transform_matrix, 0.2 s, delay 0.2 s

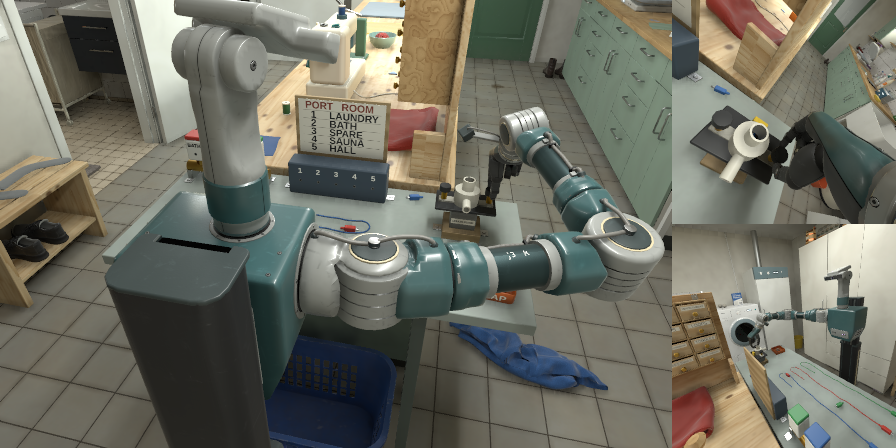R 594 -372 1007, 0 0 -100, 100 0 0, 14, tips 13 26 124, 17 67 125, 7 44 66, -9 40 59, -21 40 54. Base. Camera -380 -223 1558, 80 18 -58, 22 -97 0
matrix: 0.001 1.000 0.000 0.594 1.000 -0.001 0.001 -0.372 0.001 0.000 -1.000 1.007; gripper: 0.014; thumb: 0.013 0.026 0.124; index: 0.017 0.067 0.125; middle: 0.007 0.044 0.066; ring: -0.009 0.040 0.059; little: -0.021 0.040 0.054
base: 0.000 0.000 0.000

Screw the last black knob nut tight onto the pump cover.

matrix: -0.708 0.706 0.007 0.594 0.706 0.708 0.009 -0.372 0.001 0.012 -1.000 1.009; gripper: 0.013; thumb: 0.015 0.025 0.125; index: 0.016 0.065 0.126; middle: 0.007 0.044 0.074; ring: -0.010 0.040 0.066; little: -0.021 0.039 0.060
base: 0.000 0.000 0.001
